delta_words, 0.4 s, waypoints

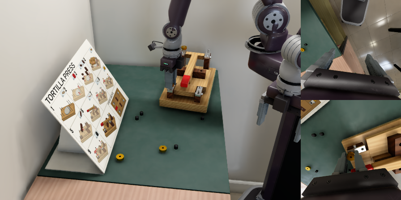R 74 640 1069, 0 100 0, 44 0 90, 24. L 342 546 676, 0 100 0, 73 0 -68, 94. Base. Camera 1602, 0 56 83, 100 1 0

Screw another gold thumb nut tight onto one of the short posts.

R right 1 down 11 away 1 tipaway 0 close 24 L right 0 tipaway 0 B500500500
